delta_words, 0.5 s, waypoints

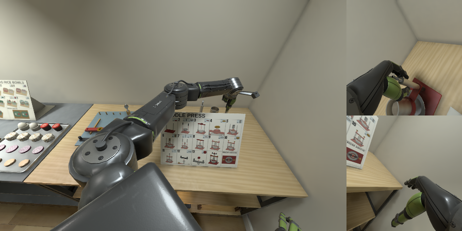R 353 573 27, 46 81 36, 64 -58 50, 96, tips 15 -12 123, 21 106 124, 4 106 125, -13 107 122, -28 104 102. L 348 463 574, 0 100 -1, -50 -1 -87, 20, tips 14 -29 124, 24 -64 126, 6 -63 125, -10 -43 56, -22 -42 51. Base. Head 51 43. Camera 644, 0 68 74, 100 0 0

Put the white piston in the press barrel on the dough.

R away 1t500500500i500500500r500500500 L up 19 open 10t501505500i500494500m500494500r500502507l500502506 B500500500 E499500
